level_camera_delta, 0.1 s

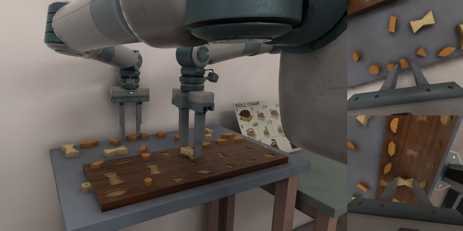R 49 265 708, 0 100 0, 55 0 -83, 53. L -156 288 939, -3 100 6, -95 -1 -32, 44. Base. Camera 318, 0 23 97, 100 0 0

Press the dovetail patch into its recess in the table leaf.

R498513496500500500488 L500509501500500500500 B500500500
